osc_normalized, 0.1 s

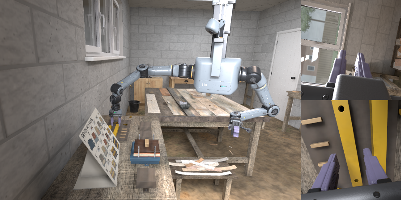R 375 -686 66, 0 0 -100, 43 -90 0, 46. L 327 172 139, 100 0 -1, -1 -1 -100, 20. Base. Camera 1501 65 597, -90 -37 -24, -39 92 3

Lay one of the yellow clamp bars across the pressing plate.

[0.001, 0.003, -0.053, 0.000, 0.000, 0.000, 0.03, 0.000, 0.000, 0.000, 0.000, 0.000, 0.000, 0.57, 0.000, 0.000, 0.000]
